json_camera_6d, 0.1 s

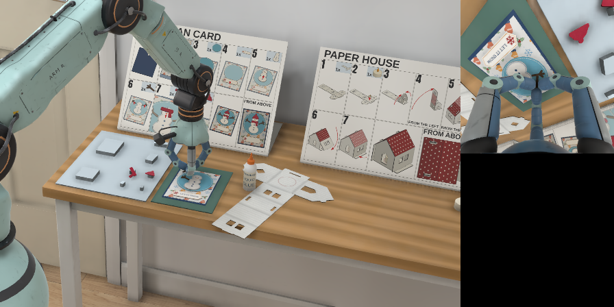R -101 41 1873, -6 86 51, -15 -51 85, 7, tips 0 -12 132, 10 5 132, -11 5 132. Base. Camera 1014, 5 -86 -50
{"arm": {"position": [-0.101, 0.041, 1.873], "rotation": [-0.987, 0.026, -0.158, -0.149, -0.510, 0.847], "gripper": 0.007, "thumb": [0.000, -0.012, 0.132], "index": [0.010, 0.005, 0.132], "middle": [-0.011, 0.005, 0.132]}, "base": [0.000, 0.000, 0.000]}

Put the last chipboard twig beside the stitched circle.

{"arm": {"position": [-0.065, 0.051, 1.867], "rotation": [-0.985, -0.130, 0.115, 0.165, -0.493, 0.854], "gripper": 0.000, "thumb": [0.000, -0.010, 0.130], "index": [0.007, 0.003, 0.130], "middle": [-0.008, 0.003, 0.130]}, "base": [0.000, 0.000, 0.000]}
